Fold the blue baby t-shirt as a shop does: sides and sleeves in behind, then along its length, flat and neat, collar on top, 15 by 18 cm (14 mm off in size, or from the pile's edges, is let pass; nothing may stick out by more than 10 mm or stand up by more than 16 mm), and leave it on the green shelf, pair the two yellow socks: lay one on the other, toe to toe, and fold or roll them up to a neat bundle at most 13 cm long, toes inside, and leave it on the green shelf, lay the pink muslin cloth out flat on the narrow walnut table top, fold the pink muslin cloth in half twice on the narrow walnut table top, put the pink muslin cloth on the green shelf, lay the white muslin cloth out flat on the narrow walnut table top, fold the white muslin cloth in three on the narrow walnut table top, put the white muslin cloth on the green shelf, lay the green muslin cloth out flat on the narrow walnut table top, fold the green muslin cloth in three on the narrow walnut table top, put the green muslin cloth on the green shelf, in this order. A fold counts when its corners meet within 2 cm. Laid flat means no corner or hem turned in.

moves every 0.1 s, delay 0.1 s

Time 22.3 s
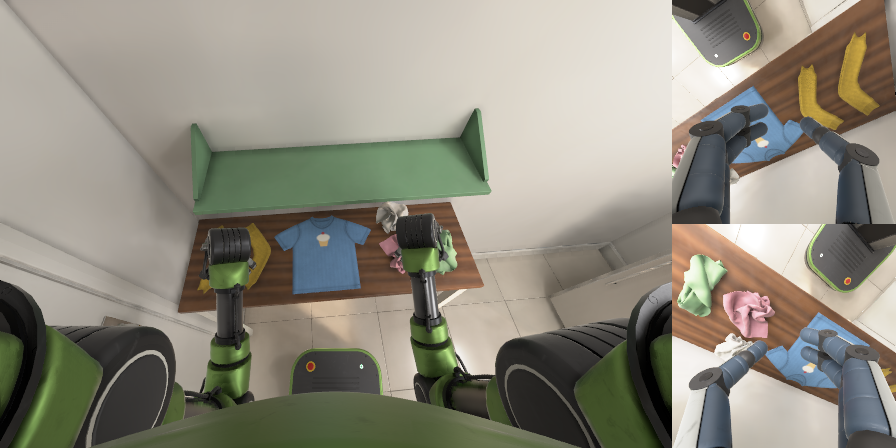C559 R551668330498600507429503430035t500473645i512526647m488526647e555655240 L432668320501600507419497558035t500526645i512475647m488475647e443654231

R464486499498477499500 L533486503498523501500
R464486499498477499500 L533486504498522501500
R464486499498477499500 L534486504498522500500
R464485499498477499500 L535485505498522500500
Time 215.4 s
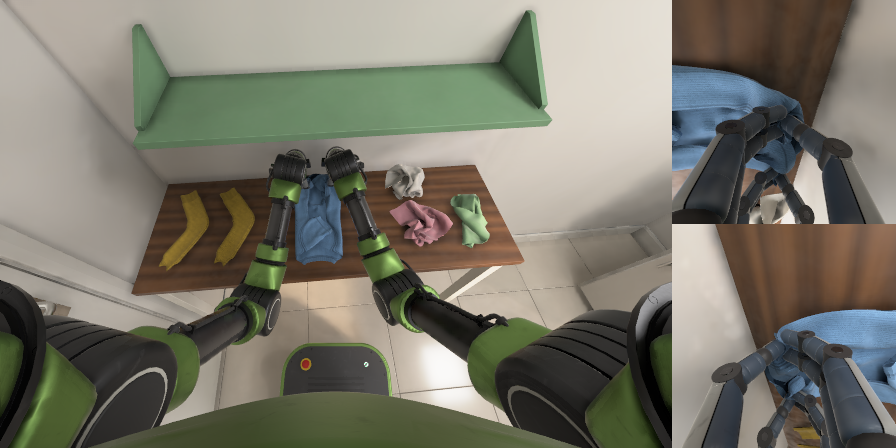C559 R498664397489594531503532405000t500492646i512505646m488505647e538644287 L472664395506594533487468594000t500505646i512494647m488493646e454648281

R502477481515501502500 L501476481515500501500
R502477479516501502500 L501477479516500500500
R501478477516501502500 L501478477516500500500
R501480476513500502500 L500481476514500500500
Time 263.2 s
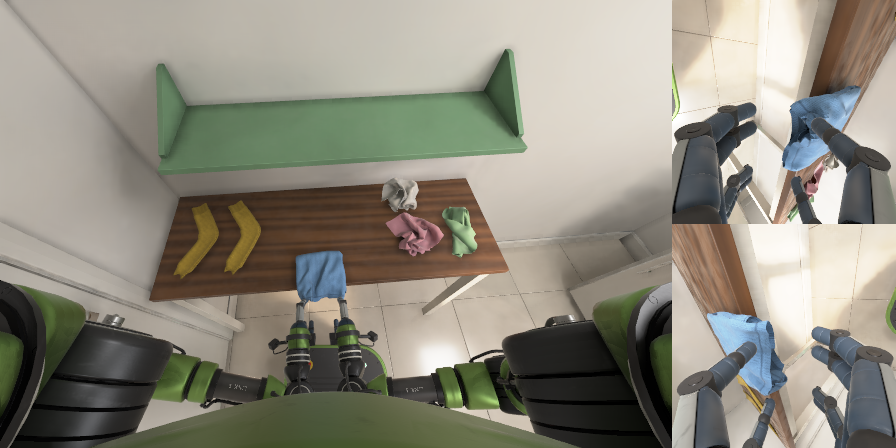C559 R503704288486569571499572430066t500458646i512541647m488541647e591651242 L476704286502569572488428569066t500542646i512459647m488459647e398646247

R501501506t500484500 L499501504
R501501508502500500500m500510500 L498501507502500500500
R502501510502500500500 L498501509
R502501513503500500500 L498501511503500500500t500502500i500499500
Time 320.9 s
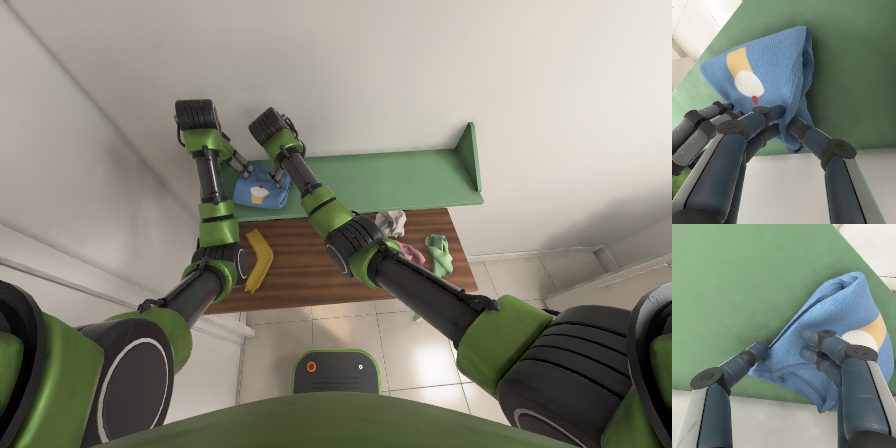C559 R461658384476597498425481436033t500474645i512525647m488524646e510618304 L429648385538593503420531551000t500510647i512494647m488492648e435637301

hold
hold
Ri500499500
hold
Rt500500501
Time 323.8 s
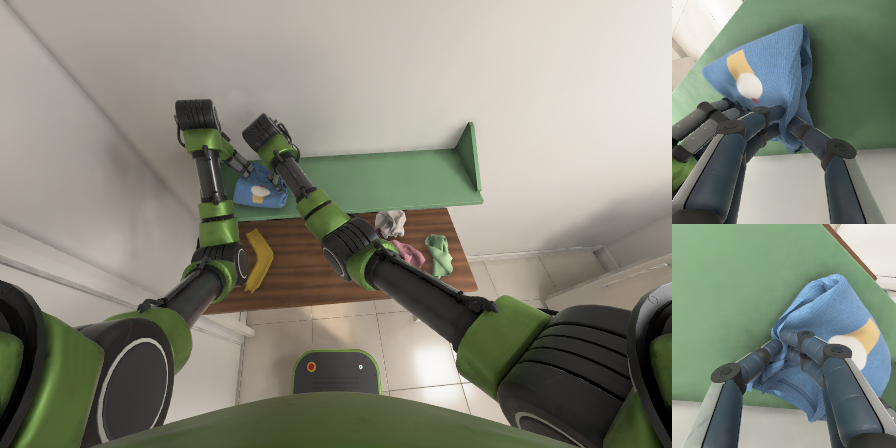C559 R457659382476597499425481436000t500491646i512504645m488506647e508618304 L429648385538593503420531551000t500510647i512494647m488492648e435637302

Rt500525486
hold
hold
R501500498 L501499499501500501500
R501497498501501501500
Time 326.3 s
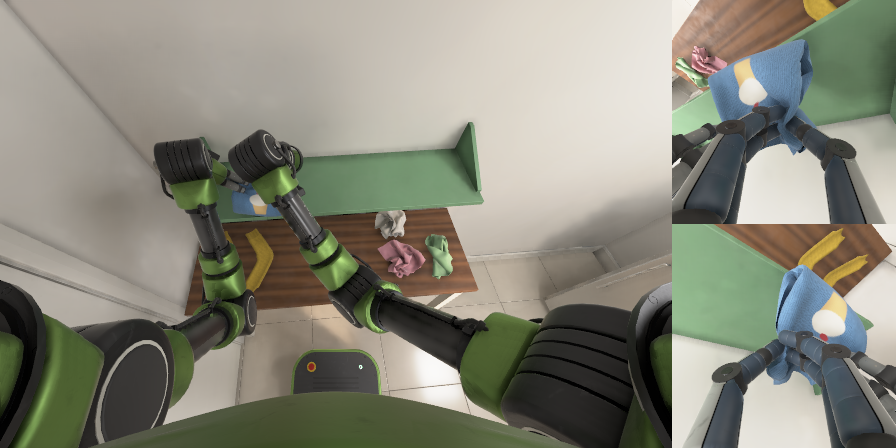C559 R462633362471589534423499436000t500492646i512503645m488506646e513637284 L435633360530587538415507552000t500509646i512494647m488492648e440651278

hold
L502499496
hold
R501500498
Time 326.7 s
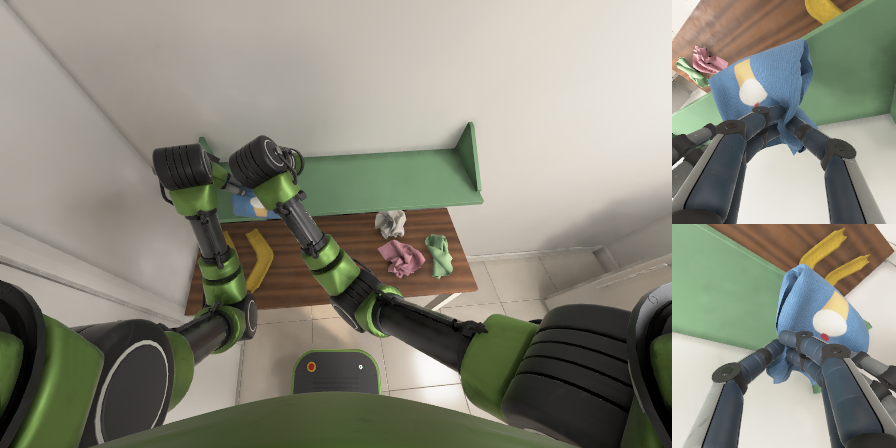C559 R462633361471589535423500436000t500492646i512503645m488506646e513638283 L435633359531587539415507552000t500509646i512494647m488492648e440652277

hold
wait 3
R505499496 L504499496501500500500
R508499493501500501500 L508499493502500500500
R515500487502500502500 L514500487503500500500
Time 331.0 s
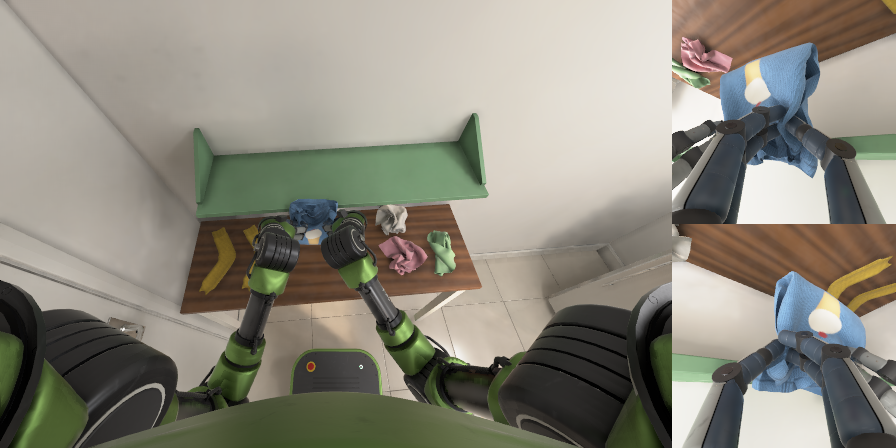C559 R499665349466577554421508439000t500492646i512503645m488506646e553660247 L472665347531575558413497550000t500509646i512494647m488492648e440659233

R500528499e500528500 L500528498e500528500
R500528499e500528500 L500528498e500528500
R500527499e500528500 L500527499e500528501
R501527498e500528500 L500527499e500528500
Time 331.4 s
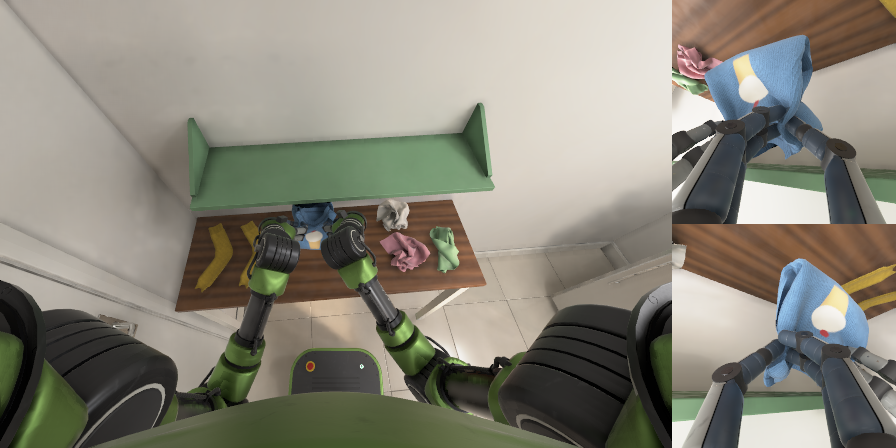C558 R498663351465577554422508438000t500492646i512503645m488506646e552658249 L471663348531575559413497549000t500509646i512494647m488492648e439657234

R501526498e500528500 L500526499e500528501
R501528498e500528500 L500527499e500528500
R500527499e500528500 L500527499e500528501
R500528499e500528500 L501528499e500528500
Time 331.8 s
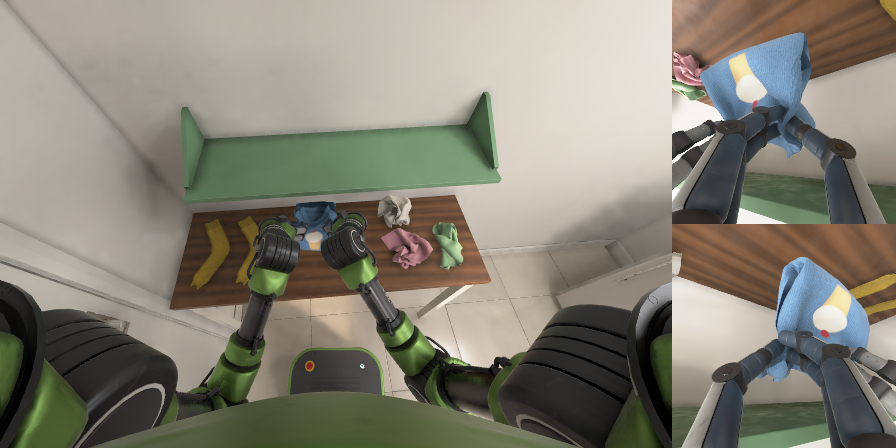C558 R499666350465577553422508438000t500492646i512503645m488506646e554659248 L472665348530575559413497549000t500509646i512494647m488492648e441658233

R500528499e500528500 L501528499e500528500
R500526499e500528500 L501526499e500528501
R500526499e500528501 L500526499e500528501
R500526499e500528500 L500526499e500528501
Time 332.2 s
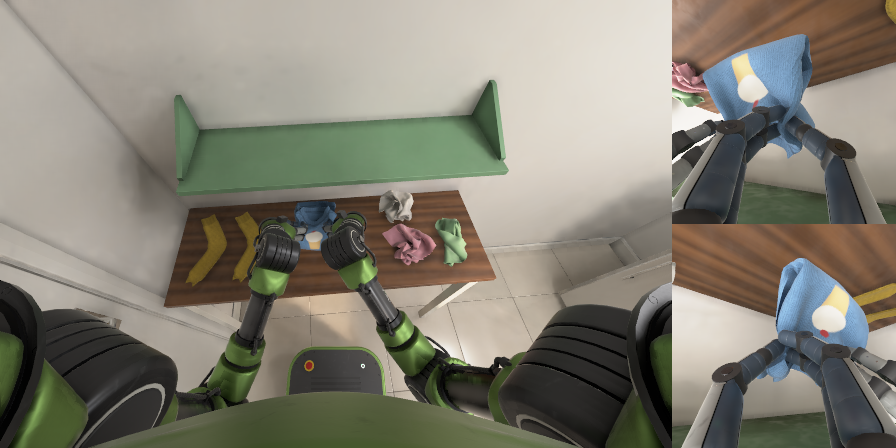C558 R500657354465577554422508438000t500492646i512503645m488506646e554652252 L472657352530575559413497549000t500509646i512494647m488492648e441651238

R500527499e500528500 L500527499e500528500
R500528499e500528500 L500528499e500528500
R501527499e500528500 L500527499e500528500
R501526499e500528500 L500526499e500528501
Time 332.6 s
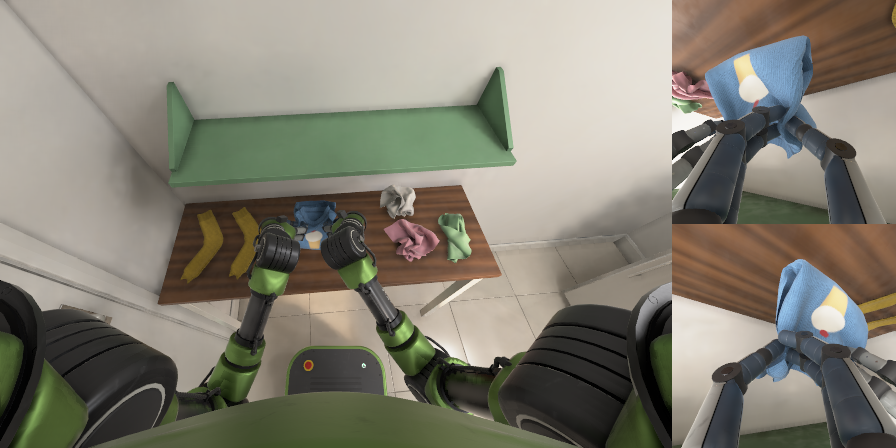C558 R496666347465577554422508438000t500492646i512503645m488506646e551660246 L469666345530575559413497549000t500509646i512494647m488492648e438659231

R501523499e499528501 L500523499e501528502
R500518499e498526502 L500518499e501526503
R500512499e498518502 L500512499e501519503
hold
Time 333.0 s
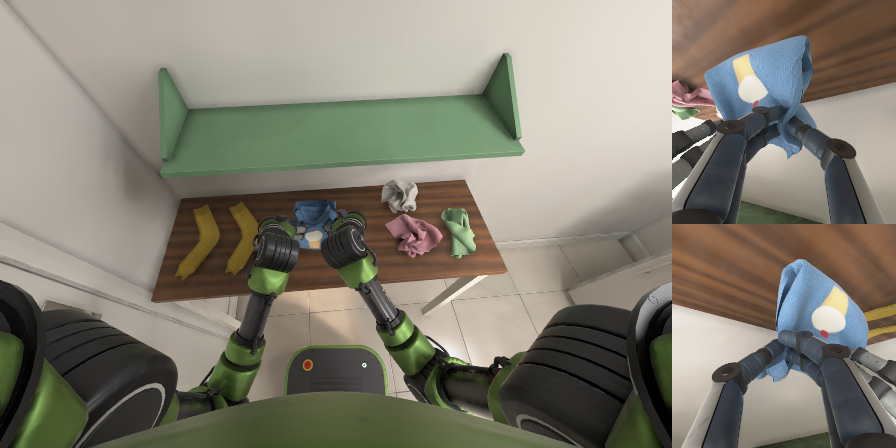C558 R498660349465577554421508439000t500492646i512503645m488506646e552656247 L471660347531575559413497550000t500509646i512494647m488492648e439656233

hold
hold
hold
R500502501 L501502500
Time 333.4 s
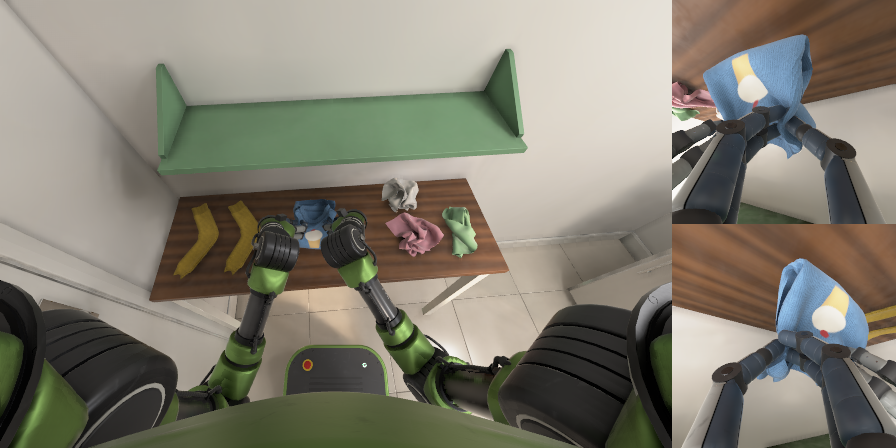C559 R498661343465577554422508438000t500492646i512503645m488506646e552658242 L470661341530575559413497549000t500509646i512494647m488492648e439657228

R500505502501500500500 L500505502501500500500
R500509505502500501500 L500509505502500500500
R500514507504501501500 L499514507504499500500
R500520510505501501500 L500519510505499500500
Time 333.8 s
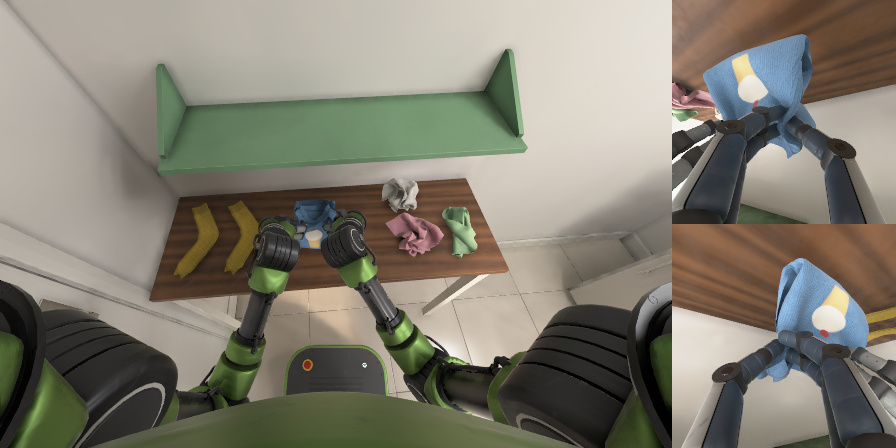C559 R498664345465576555422508439000t500492646i512503645m488506646e552658242 L470664343530574560413496549000t500509646i512494647m488492648e439657227

R499524512506501501500 L500524511506499500500
R499527512506501501500 L499528512506499501500
R499528512506501501500 L499529512506499501500
R499526510506501501500 L499526510506499500500
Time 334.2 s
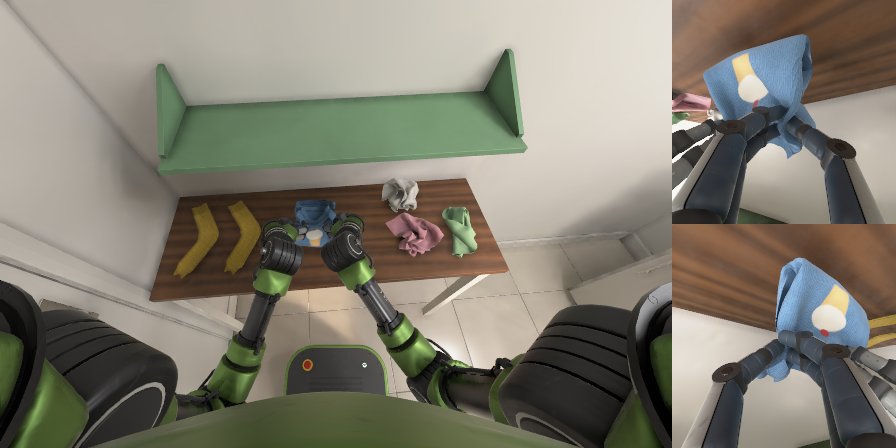C559 R497673350465571561421512440000t500492646i512503645m488506646e554658240 L470673347529570565412492548000t500509646i512494647m488492648e438657225

R500523508506501500500 L500522508506499500500
R500517506 L500517506
R500512503503500500500 L500512504503499500500
hold
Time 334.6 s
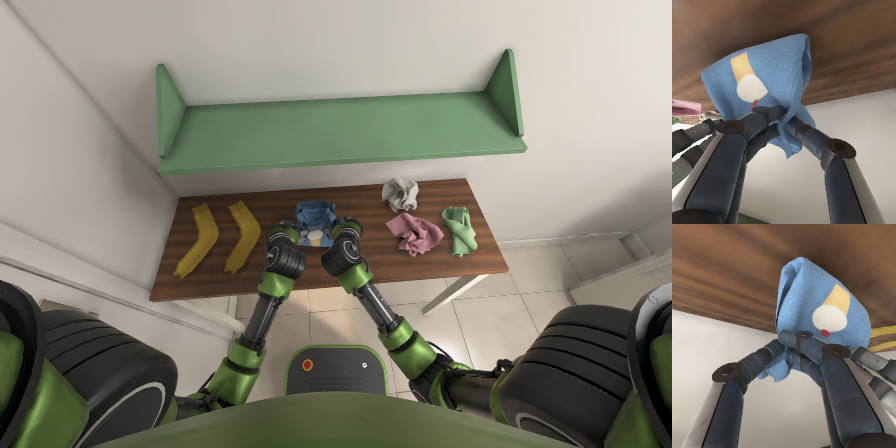C559 R497678352465569564420514441000t500492646i512503645m488506646e554658239 L470678349529567568412490547000t500509646i512494647m488492648e438657224

R500504500 L500503500
R500501500
hold
hold
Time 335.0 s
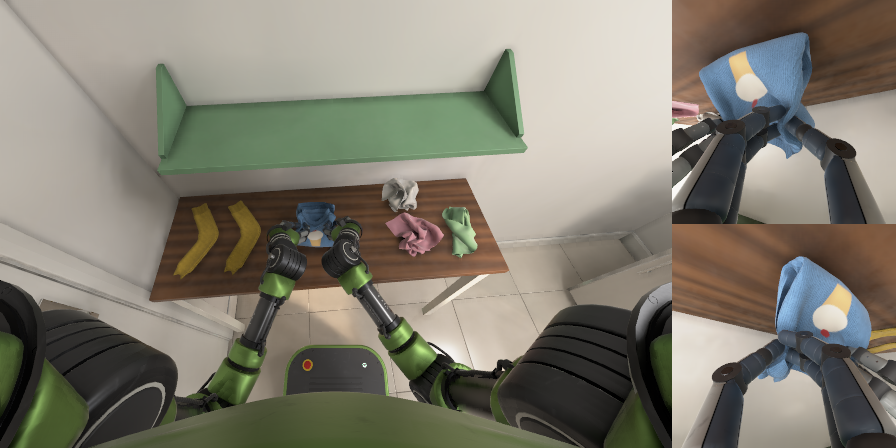C559 R497679352465568564420514441000t500492646i512503645m488506646e554658239 L470679350529567569412490546000t500509646i512494647m488492648e438657224

hold
R500500497 L500500497
R501500494501500500500 L500500494501500501500
R501501489 L501501490
R502502485 L501502485502500500500
R502504480502501500500 L502504480
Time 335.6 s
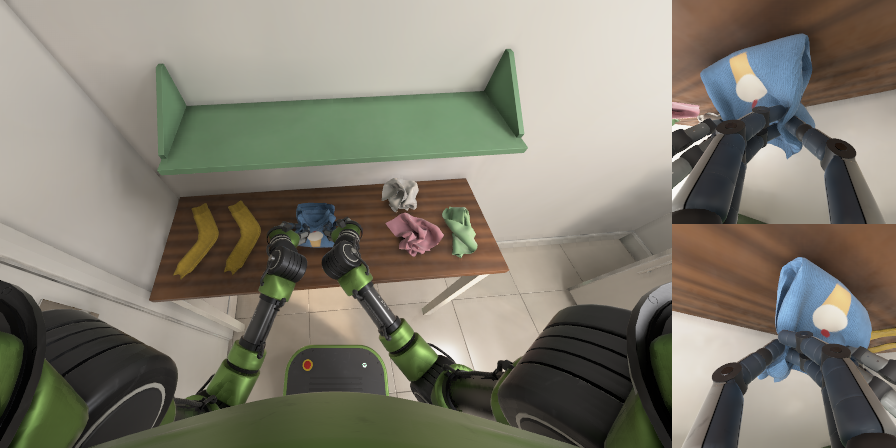C559 R497679350465568564420515441000t500492646i512503645m488506646e556658237 L470679348528566569412489546000t500509646i512494647m488492648e437656222

R502506476 L502506476502500500500
R502509472 L503509472
R503512470502500501500 L502512470502500500500
R503515469 L503514469
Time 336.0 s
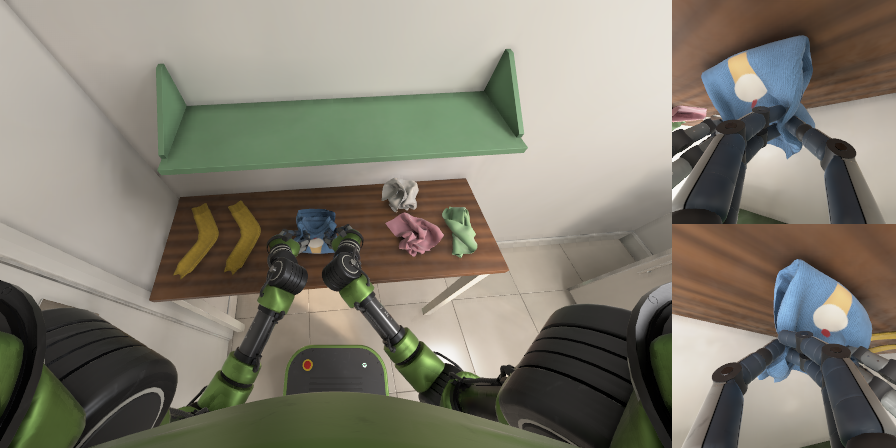C559 R498682343466567566420516442000t500492646i512503645m488506646e561658232 L471681341528565571412489546000t500509646i512494647m488492648e432654215

R503516469 L502516469
R503516471 L502516471501500500500
R502515474 L502516474
R502514478 L502514478
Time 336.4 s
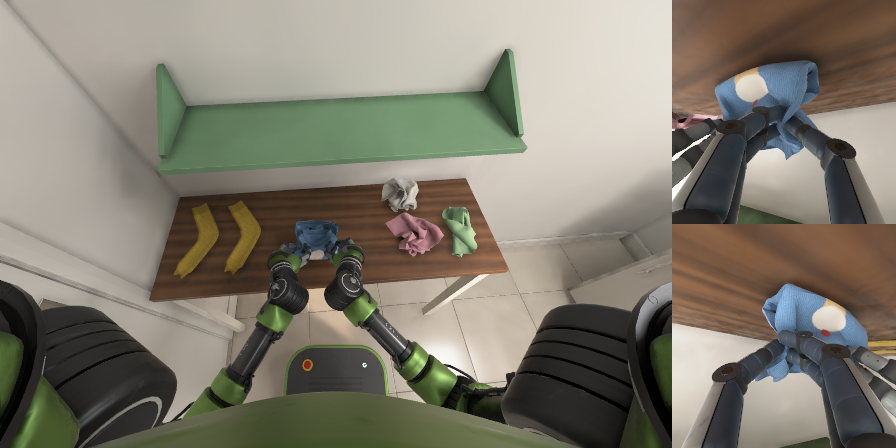C559 R499687333465566567420516442000t500492646i512502645m488506646e567657227 L471687331528564572412488545000t500509646i512494647m488492648e426652210

R502512482 L502512482
R501509486 L501509486
R501507490 L501507490
hold
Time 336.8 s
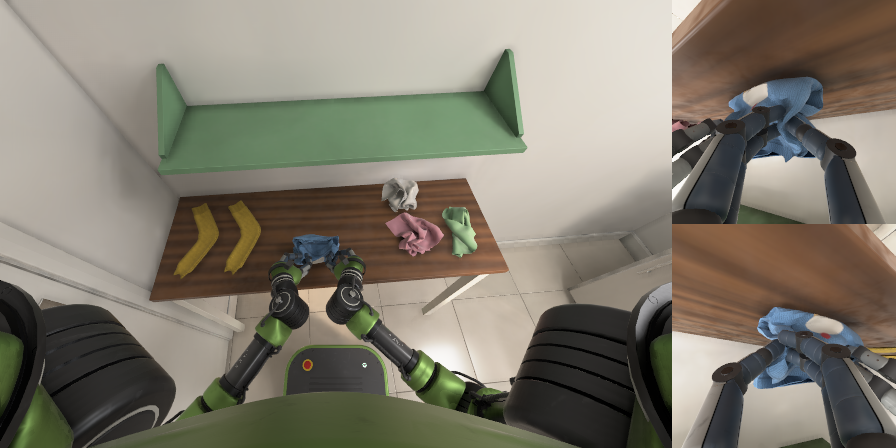C559 R499690328465566567420516442000t500492646i512502645m488506646e571656225 L472690326528564572412488545000t500509646i512494647m488492648e422650208

hold
hold
L500500499
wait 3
R500497500501500500500 L500497500501500500500
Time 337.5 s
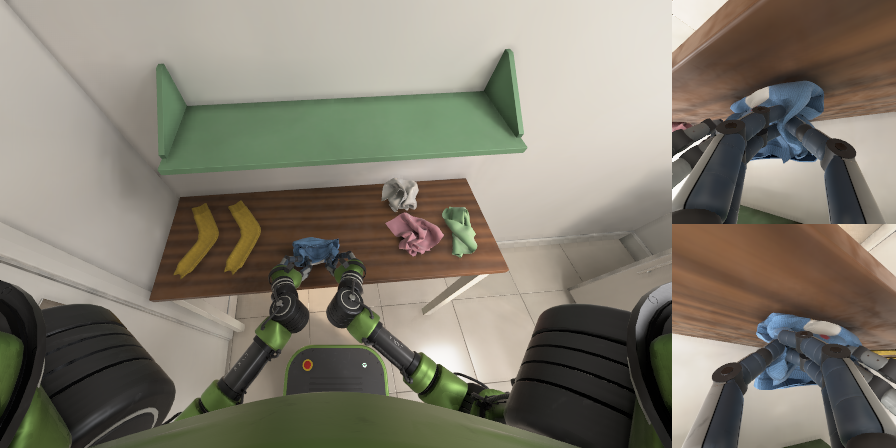C559 R499691327465566567420516442000t500492646i512502645m488506646e571656225 L472691325528564572412488546000t500509646i512494647m488492648e421650208

R500494502502500500500 L500495502502500500500
R500490504504500500500 L500490504504500501500
R500486507506500500500 L500486507505500501500
R499482511508500501500 L499482511507500501500
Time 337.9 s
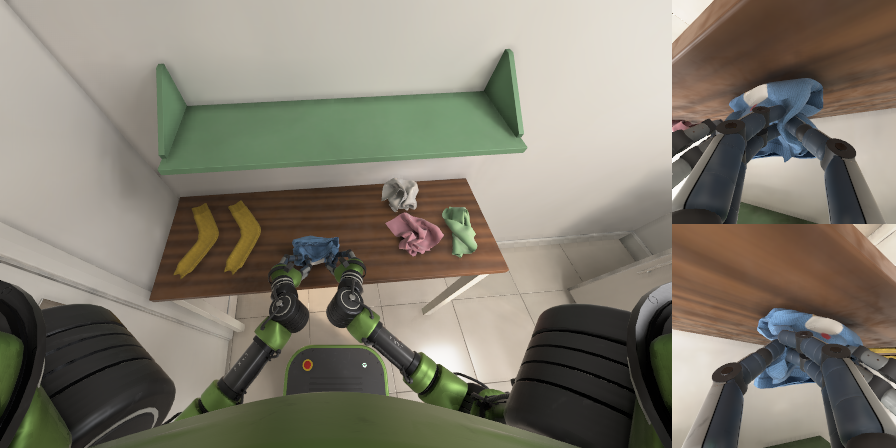C559 R499689329465564569420518443000t500492646i512502645m488506646e571656225 L472688326528562574412486545000t500509646i512494647m488492648e421650208

R499479515510500501500 L499479515509500501500
R498478519511500501500 L498478519511500501500
R498479523512500501500 L499478523513500501500
R498480527512500501500 L498480527513499501500
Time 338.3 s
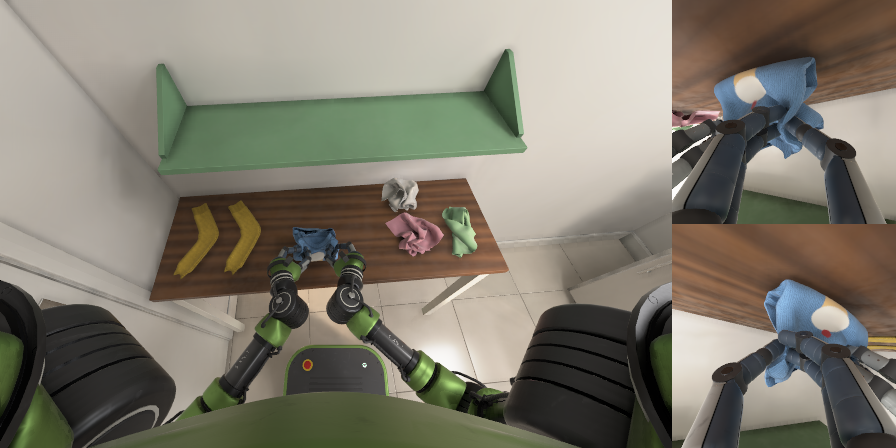C559 R498681335464554576420524445000t500492646i512502645m488506646e569656226 L471681333527552581412480543000t500509646i512494647m488492648e423651209

R498483530512501501500 L498482531512500501500
R498485533512501501500 L497485533512500501500
R497488535512500501500 L497488536511500501500
R497492538511500501500 L497493537511500501500
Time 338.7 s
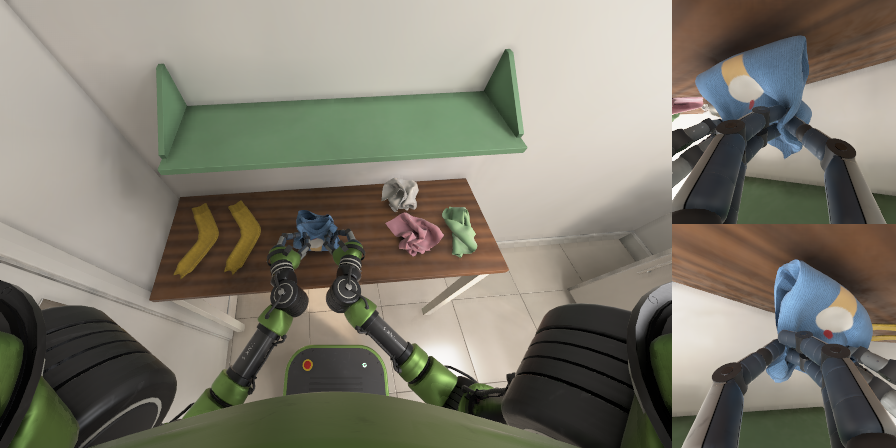C559 R498677345464545582419529449000t500492646i512502645m488506646e564657229 L470677343527543586412474540000t500508646i512494647m488492648e429653212

R497497539510500501500 L497497539510500501500
R497502536509500501500 L497502536510500501500
R498507528509500501500 L498506529509500501500
R500512509507500501500 L499511509508500500500
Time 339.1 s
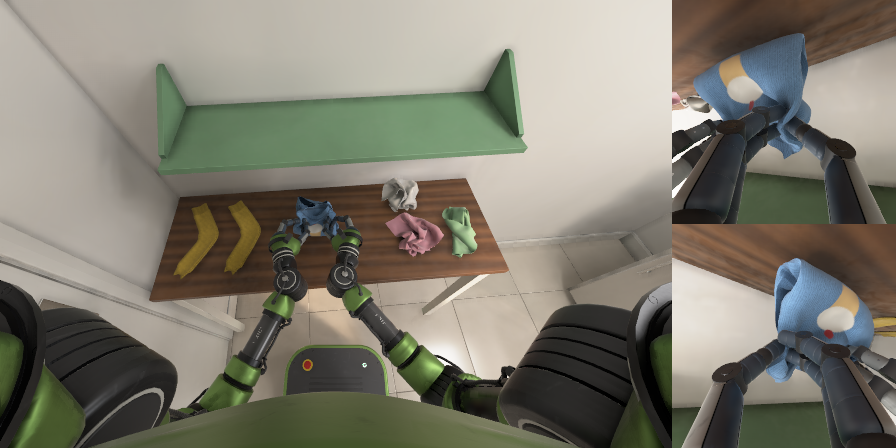C559 R497677357464536586419533452000t500492646i512502645m488506646e558658234 L469676354527534590413469538000t500508646i512494647m488492648e435656219

R501515489506500501500 L501515489506500500500
R502516473504500500500 L502516473
R503516465503500500500 L503516466503500500500
R503513466 L503514465
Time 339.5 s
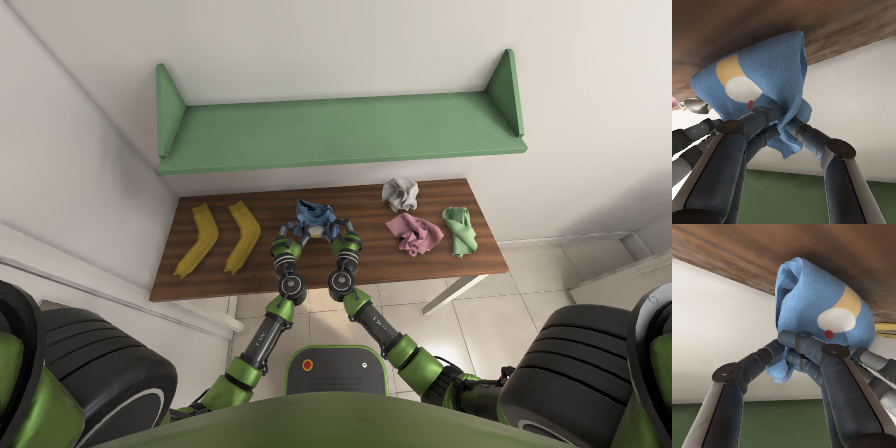C559 R501679355464531588419536454000t500492646i512502645m488506646e564655237 L473679353527529592412467536000t500508646i512494647m488492648e436652221

R503512469 L503512468
R503509474 L502509473
R502507478 L502507478
R502505482 L501504483
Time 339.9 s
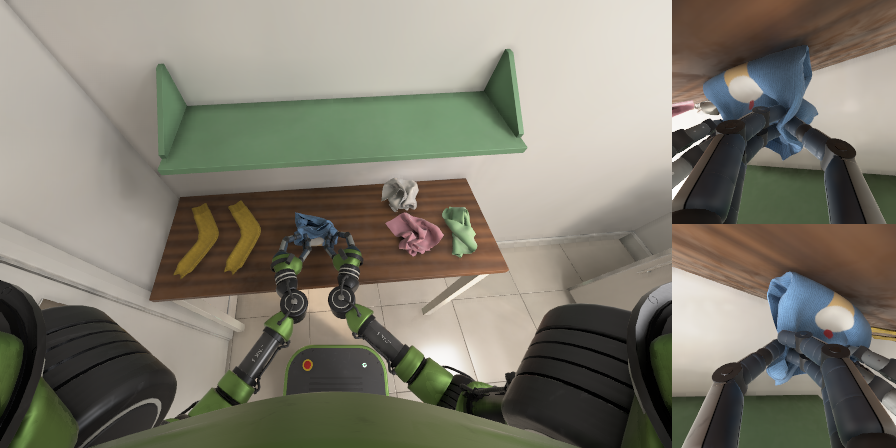C559 R498685342464530588419536454000t500492646i512502645m488506646e566657228 L471685340527529592412467535000t500508646i512494647m488492648e427653212

R501503487 L501503487
hold
hold
hold
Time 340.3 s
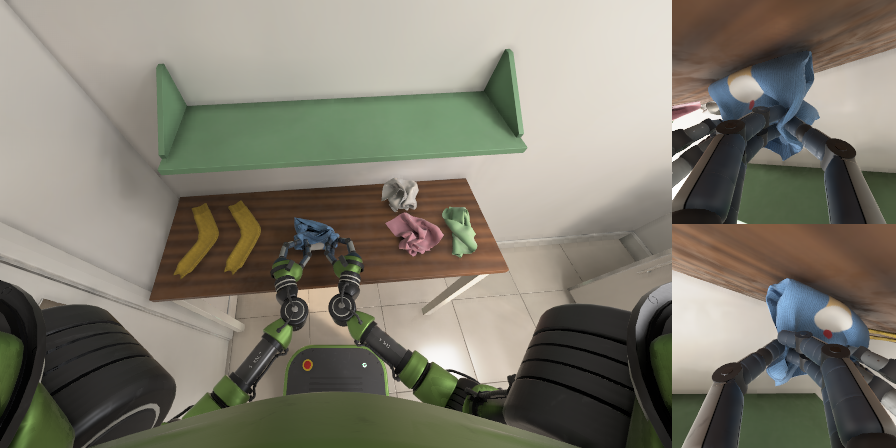C559 R498686340463530588419536454000t500492646i512502645m488506646e568657227 L471686338527529592412467535000t500508646i512494647m488492648e425652211

hold
R501500488 L501500488499500500500
R502501476499500500500t500518489i500491495m500486493 L502501476498500500500t500479489i500515492m500516492
R504501467498500500500t500503496i500505499m500500498 L502501467497500500500t500496495i500501496m500502496
R506500464497500500500t500488500i500513501m500513500 L500500463497500500500t500511499i500487499m500489499
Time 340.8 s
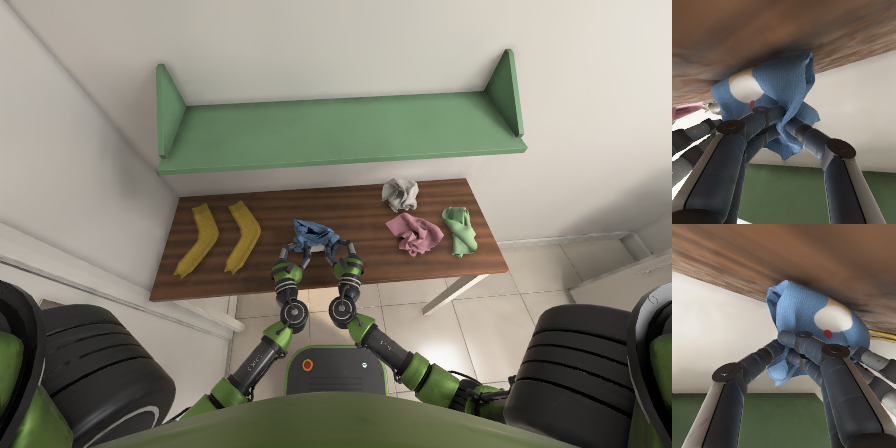C559 R499686334464531588419535454000t500492645i512503645m488506646e571656226 L471686332527530592412468536000t500508646i512493647m488492647e421650209

R509500464496500499500t500484501i500520502m500516501 L497500463496500500500t500516499i500484499m500485499
R511499464495500499500t500482501i500518502m500517501 L495499463495500500500t500517501i500483501m500484500
R513497465493500499500t500490500i500511501m500509500 L493497464494500500500t500510501i500491501m500491500
R515495465492500500500t500497500m500503500 L492495463493500499500t500503500i500497500m500497500
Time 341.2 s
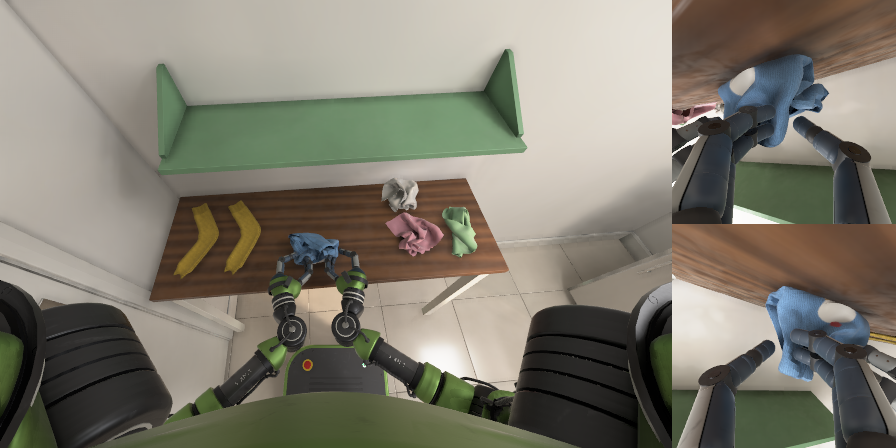C559 R501686324464535586419534452027t500477645i512520646m488522647e580654224 L470686322527534590412470537028t500523645i512478646m488478646e410646208

R515492466491500500500 L491492464491500499500t500499500
R515489468490500499500 L491489466490500499500i500501500
R514485471488500499500t500501500 L491484470488500499500
R513480475487500499500 L492480473487500499500
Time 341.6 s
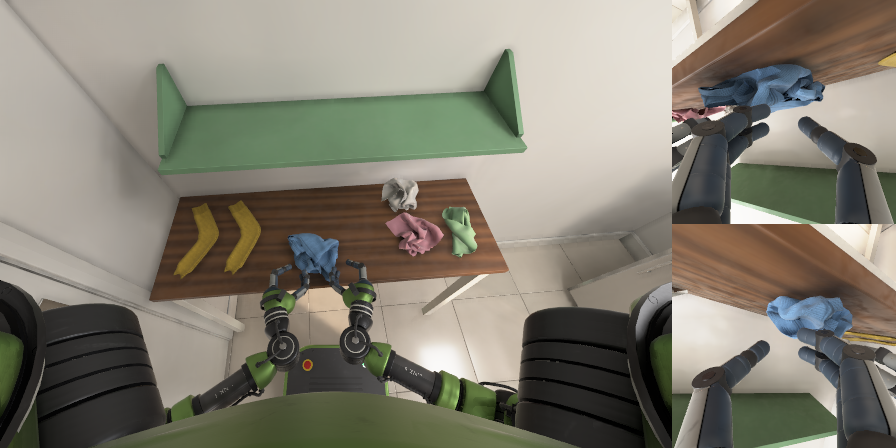C559 R506684314464544583419530449030t500476646i512523647m488523647e590650223 L467684310527542587412474540030t500524645i512477646m488477646e397640210

R511474478485500499500 L493474477485500499500
R509471482485499499500 L494471480485500499500
R506477487489499499500 L496477487489500499500
hold
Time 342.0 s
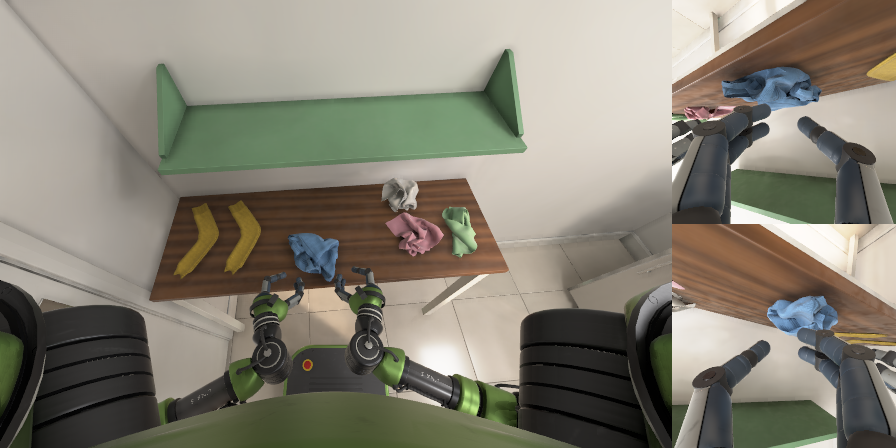C559 R509676307465556575419522445029t500476645i512523647m488523647e595648222 L465676303527555579412482543029t500524645i512478647m488477646e391636209

L500495497
R501498500499500500500
R500499500
hold
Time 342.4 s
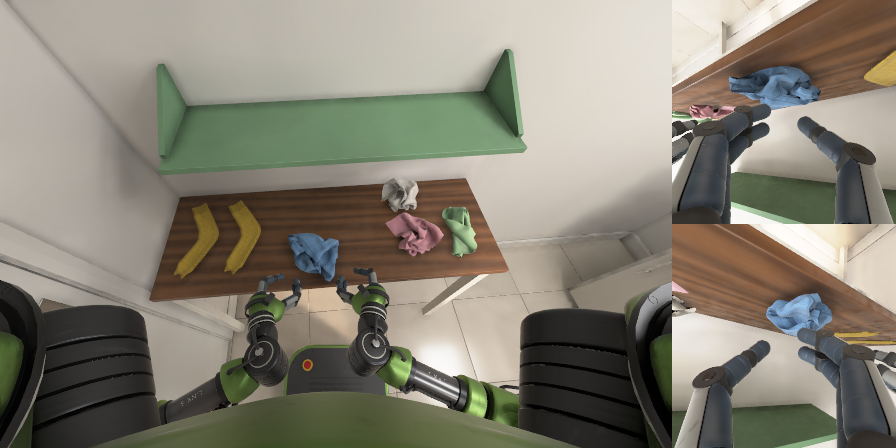C559 R510674306465559572420520444029t500476645i512523647m488523647e595648222 L465674302528557577412484544029t500524645i512478647m488477646e390635209

hold
hold
R500500501 L500500500
L500500501
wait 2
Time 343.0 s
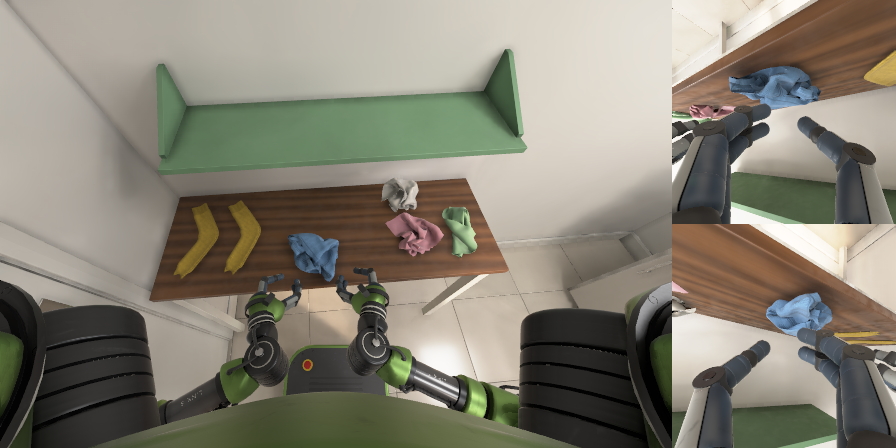C559 R510674306464559572420520444029t500476645i512523647m488523647e595648222 L465674302528557577412484544029t500524645i512478647m488477646e391635209

L500500500
hold
hold
L500499502498499500500t500509500i500491500m500492500
L500498506496498501500
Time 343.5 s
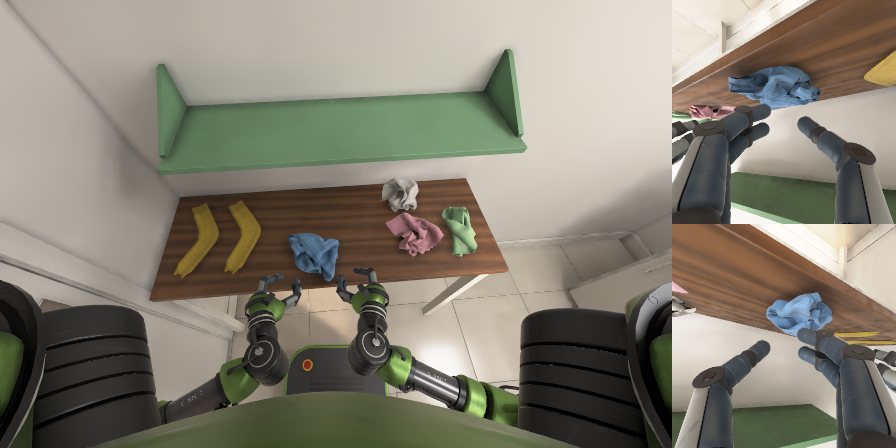C559 R510674306465559572420520444029t500476645i512523647m488523647e595648222 L465674302527558577412484544032t500525645i512477647m488476646e391635208

L499496512494497501500
L499495517491496501500t500503500
L498494524488494500500i500499500
L498493529485492501500
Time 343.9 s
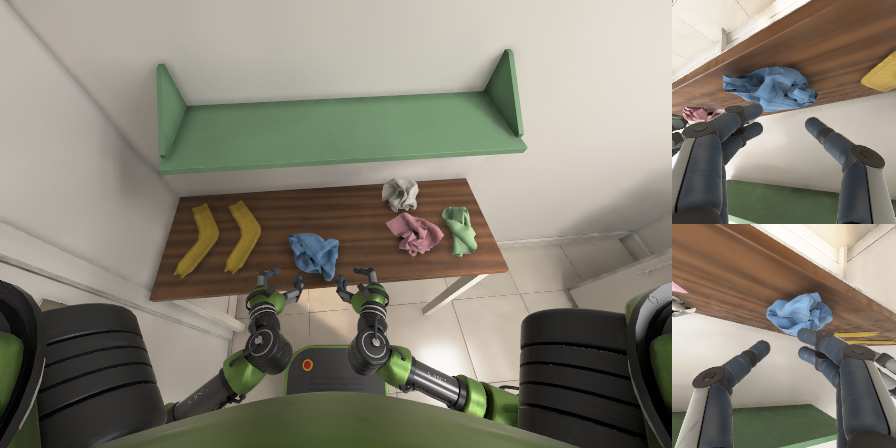C559 R510674306465559572420520444029t500476645i512523647m488523647e595648222 L464673307524565573410487541046t500532645i512469647m488469646e402640203

L498493534482491501500
L498494538480490501500
L498496539479489501500
L499497539479489501500
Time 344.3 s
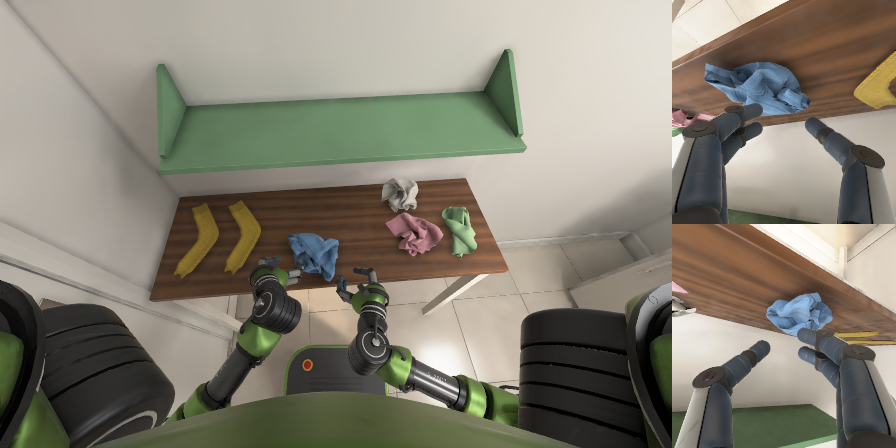C559 R510674306465559572420520444029t500476645i512523647m488523647e595648222 L463672318516578560406493533046t500532645i512469647m488469646e424651210

L500500537479488502500
L501503536479487503500
L502507532481487504500
L502509529483487504500
